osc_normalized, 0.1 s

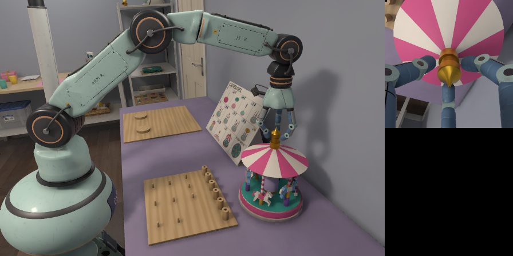R 614 -141 265, 0 0 -100, 99 -15 0, 36, tips 0 -26 147, 22 13 146, -23 13 147. Base. Camera 198 -738 616, 22 88 -42, 96 -27 -5

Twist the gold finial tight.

[0.000, 0.000, 0.000, 0.000, -0.001, 0.328, 0.49, 0.000, 0.000, 0.000, 0.000, 0.000, 0.000, 0.000, 0.000, 0.000, 0.000, 0.000, 0.000]
